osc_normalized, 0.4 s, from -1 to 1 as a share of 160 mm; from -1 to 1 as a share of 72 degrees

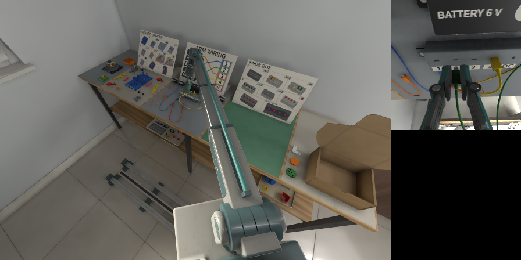R 962 34 874, -30 28 -91, -68 -73 0, 12. Base. Camera 28 156 1561, 60 -11 -79, -19 -98 0

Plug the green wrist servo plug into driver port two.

[0.001, 0.001, -0.022, 0.000, 0.000, 0.000, 1.00, 0.000, 0.000, 0.000]
